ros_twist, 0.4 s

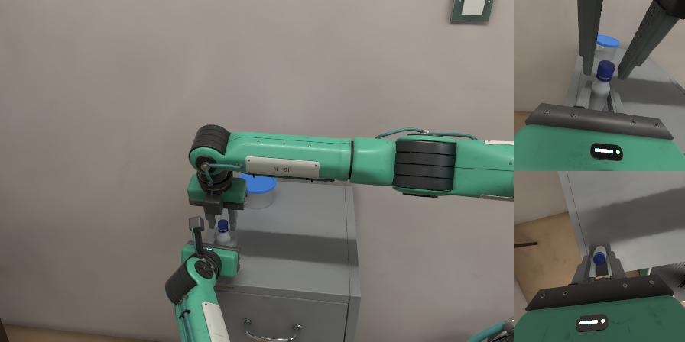R 743 130 97, 17 -19 -97, -73 -68 0, 35. L 750 121 41, 61 -75 -26, -77 -63 0, 29. Camera 48 561 673, 70 -53 -48, -60 -80 0

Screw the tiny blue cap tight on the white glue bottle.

right_twist: {linear: {x: -0.002, y: -0.001, z: 0.004}, angular: {x: 0.01, y: -0.01, z: 0.46}}
right_gripper: {position: 0.035}
left_twist: {linear: {x: 0.000, y: 0.000, z: 0.000}, angular: {x: 0.00, y: 0.00, z: 0.00}}
left_gripper: {position: 0.000}
